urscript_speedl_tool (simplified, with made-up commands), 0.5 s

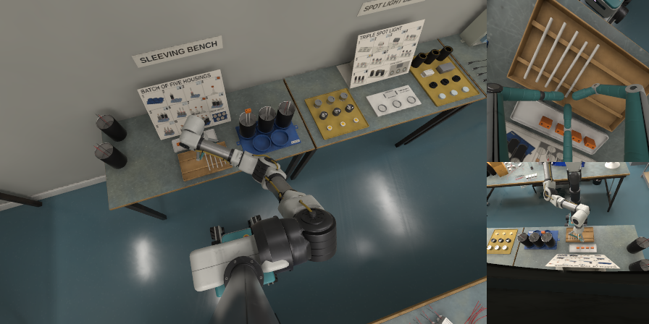R -215 1140 497, 0 100 1, -95 0 -32, 17, tips 0 -15 168, 13 8 168, -13 7 168. Base. Camera 1159, 0 93 36, 100 0 0

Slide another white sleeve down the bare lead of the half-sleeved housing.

speedl(in_tool([0.000, 0.002, 0.014, 0.00, 0.01, 0.00]), a=5)
rq_move(230)
set_thumb([0.000, 0.000, 0.000])
set_index([0.000, 0.000, 0.000])
set_middle([0.000, 0.000, 0.000])
set_base([0.000, 0.000, 0.000])
